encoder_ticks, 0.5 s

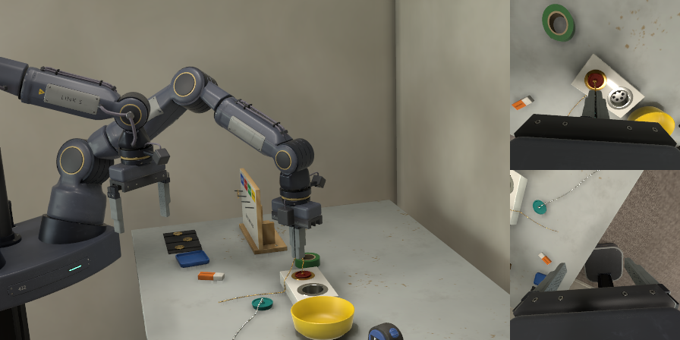R joints -41 42 -2 80 -15 72 46, 441 65 231, 0 0 -100, 0 -100 0, 110. L joints 20 50 9 61 -29 66 -96, 592 373 90, 0 0 -100, 100 -6 0, 1. Torso joints 517. Camera 1654 -884 736, -66 70 -26, 74 67 -6
1585,2528,2029,2956,1876,2863,2570,110,2273,2621,2154,2747,1714,2802,957,1,517

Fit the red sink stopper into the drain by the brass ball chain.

1585,2529,2029,2955,1876,2863,2570,110,2251,2642,2145,2792,1703,2748,1004,0,517
